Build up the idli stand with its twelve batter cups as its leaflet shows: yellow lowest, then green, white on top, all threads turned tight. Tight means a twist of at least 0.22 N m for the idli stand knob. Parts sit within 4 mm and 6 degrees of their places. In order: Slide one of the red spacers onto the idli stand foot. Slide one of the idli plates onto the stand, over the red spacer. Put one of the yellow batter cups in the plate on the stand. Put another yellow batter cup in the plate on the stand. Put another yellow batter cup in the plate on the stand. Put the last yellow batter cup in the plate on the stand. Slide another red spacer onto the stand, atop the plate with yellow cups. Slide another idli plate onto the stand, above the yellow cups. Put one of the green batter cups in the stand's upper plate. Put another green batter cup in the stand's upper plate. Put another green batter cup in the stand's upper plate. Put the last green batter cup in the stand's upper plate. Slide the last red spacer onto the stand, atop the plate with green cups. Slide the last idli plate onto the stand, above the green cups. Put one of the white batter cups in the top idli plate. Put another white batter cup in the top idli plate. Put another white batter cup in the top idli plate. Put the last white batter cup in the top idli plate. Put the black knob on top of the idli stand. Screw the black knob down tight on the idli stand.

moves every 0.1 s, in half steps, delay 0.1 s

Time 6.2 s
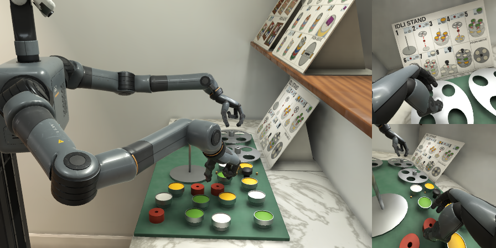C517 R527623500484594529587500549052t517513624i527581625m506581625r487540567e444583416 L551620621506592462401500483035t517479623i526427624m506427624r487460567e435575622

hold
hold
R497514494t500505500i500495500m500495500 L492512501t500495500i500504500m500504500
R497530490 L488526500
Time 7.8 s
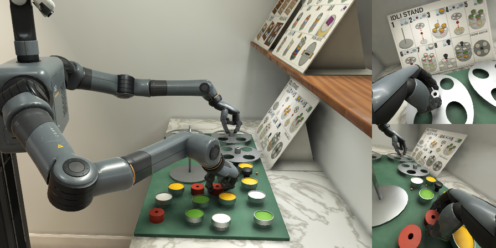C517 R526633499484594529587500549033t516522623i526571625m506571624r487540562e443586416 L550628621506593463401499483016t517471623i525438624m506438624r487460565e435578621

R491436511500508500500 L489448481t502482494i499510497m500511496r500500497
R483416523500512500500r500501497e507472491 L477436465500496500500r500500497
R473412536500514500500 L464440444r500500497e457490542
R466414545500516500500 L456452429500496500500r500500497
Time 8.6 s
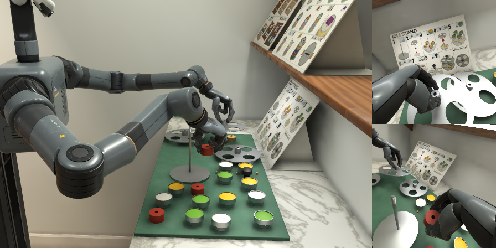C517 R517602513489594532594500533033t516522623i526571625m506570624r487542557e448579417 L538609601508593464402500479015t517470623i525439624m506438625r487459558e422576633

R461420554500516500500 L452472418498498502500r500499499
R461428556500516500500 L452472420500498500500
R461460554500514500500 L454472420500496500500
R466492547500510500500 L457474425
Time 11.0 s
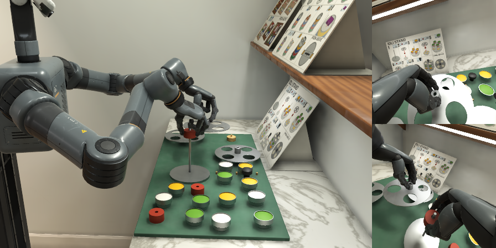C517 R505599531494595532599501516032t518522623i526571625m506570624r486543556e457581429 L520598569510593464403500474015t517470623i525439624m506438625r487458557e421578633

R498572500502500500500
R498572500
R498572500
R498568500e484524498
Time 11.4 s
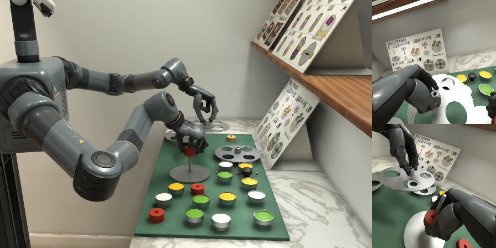C517 R505616531494594532599501516032t518522623i526571625m506570624r486543556e452588428 L520598569510593464403500474015t517470623i525439624m506438625r487458557e421578633

R498562500500500498500e486520498
R498544500
R498526500
hold
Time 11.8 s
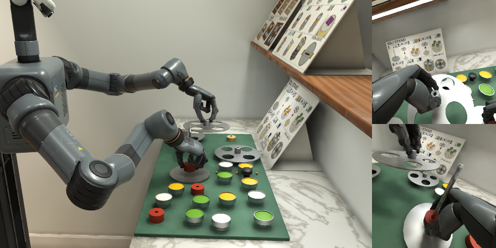C517 R505629531495595532599500516032t518522623i526571625m506570624r486543556e449593427 L520598569510593464403500474015t517470623i525439624m506438625r487458557e421579633

R498502500
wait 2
Rt501511498i500494499m500496499
R498500500500502500500t500499500i500499500m500499500
Ri500501500m500501500
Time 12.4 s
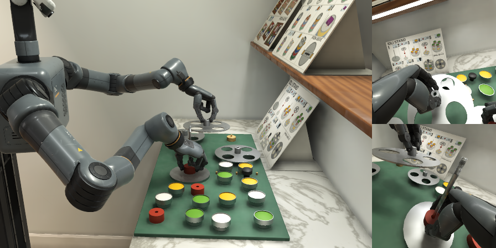C517 R505630531495595532599500516033t518522623i526571625m506570624r486543556e449593428 L520598569510593464403500474015t517470623i525439624m506438625r487458557e421579633

Rt500499500i500501500m500501500
Rt500498500i500502500m500502500
R502494498t500497500i500502500m500503500 L497494496
R510470486496500499500t500492500i501509500m500509500r500498504 L492474483
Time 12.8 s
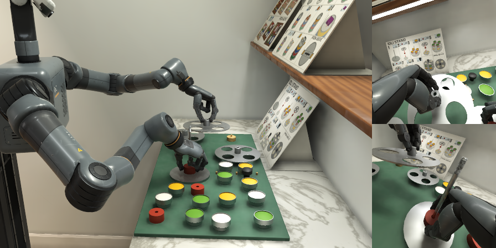C517 R505630531495595532599500515038t517519624i526574625m506573624r486543556e448593428 L520598569510593464403500474015t517470623i525439624m506438625r487458557e421579633

R522446473492498497500t500490500i501511500m500512500r500497506 L485450464502498500500
R543442462486498498500m500509500r500498507 L477436449504498499500e531472488
R562450453479500497500m500504500r500500506 L471436439506498499500
R574456449477500497500r500500504 L468450430t503482495m500511495r500499499
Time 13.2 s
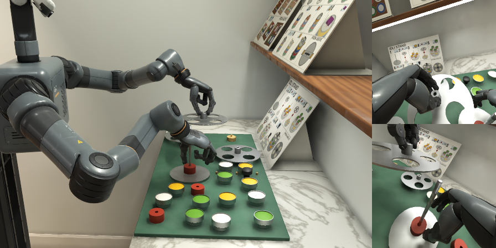C517 R512620524496597524599500516059t517509624i527584625m506584624r487540563e451587426 L516587560511593465404501473015t517469623i525439624m506438625r487458557e425575631

R576460449477500497500 L467468422504498499500
R574462451477500495500r500500501 L464484418504498499500
R570466452479500495500r500500501e521458509 L462490416504498499500
R555472462483500496500 L468500428
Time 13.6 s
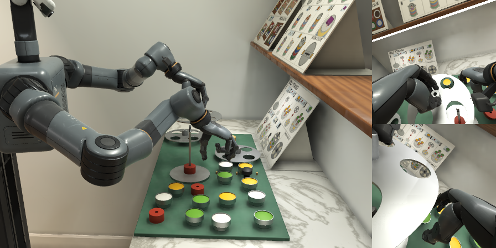C517 R528611513498600508599500516060t517508624i527585625m506585624r487540566e457578427 L509581543512594468404502471015t517470623i525439624m506439624r486457556e434573624

R539480472488500498500 L477508449
R520490487 L486512474
R506496499498500498500 L495510491500500500500
L498506498
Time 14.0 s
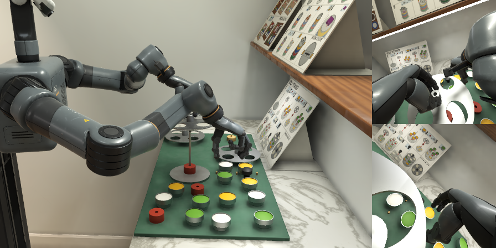C517 R535608507499600500599501516060t517508624i527585625m506585624r487540567e460573429 L505583533512594469404503471015t517470623i525439624m506439624r486457556e439573618

R498498500
hold
hold
hold
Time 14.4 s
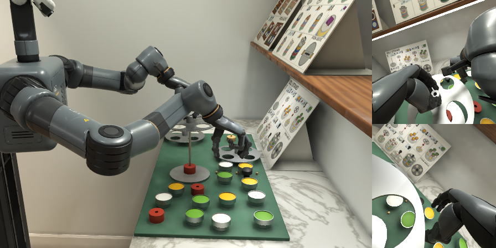C517 R535608507500600500599500516060t517508624i527585625m506585624r487540567e460573429 L504583533512594469404503471015t517470623i525439624m506439624r486457556e439574618

L500504502498504502500
L502510502498508502500
L502514502498506502500
L500516502
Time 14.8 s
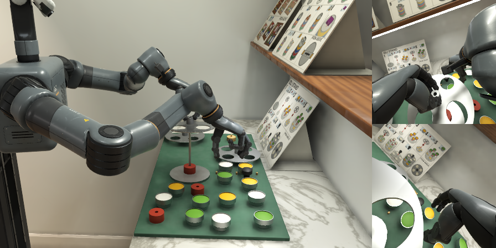C517 R535608507500600500599500516060t517508624i527585625m506585624r487540567e460573429 L505585533510594468403501474015t517470623i525439624m506439624r486457556e438574618

L498518500
L498516500
hold
L500502500
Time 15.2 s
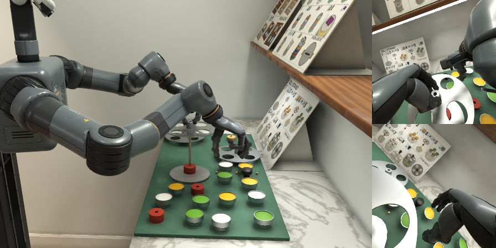C517 R535608507500600500599500516060t517508624i527585625m506585624r487540567e460573429 L505588533509594468403501474015t517470623i525439624m506439624r486457556e437576619

hold
hold
R528518498 L500518500e495502507
R556538496 L500540500
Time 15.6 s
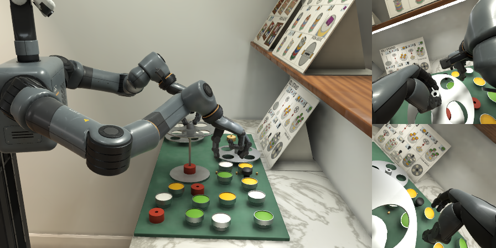C517 R535608507500600500599500516060t517508624i527585625m506585624r487540567e460573429 L505589533509594468403501474015t517470623i525439624m506439624r486457556e437576619

R572550494 L500554500
R570554494 L500560500
R548552495 L500564500
R522542499 L500564500t501481494m500509496
